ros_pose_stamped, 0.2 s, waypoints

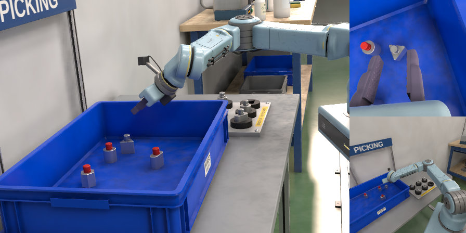R 681 -89 132, 70 -33 -64, -43 -90 -1, 35. Base. Camera 652 1331 542, -4 -95 -30, -99 7 -8
pose: {position: {x: 0.6811, y: -0.0887, z: 0.1325}, orientation: {x: 0.882, y: -0.199, z: 0.417, w: 0.091}}
gripper: {position: 0.0351}
base: {forward: 0.0000, left: 0.0000, turn_left: 0.000}

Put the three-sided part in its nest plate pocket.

pose: {position: {x: 0.7035, y: -0.0780, z: 0.1046}, orientation: {x: 0.879, y: -0.222, z: 0.409, w: 0.102}}
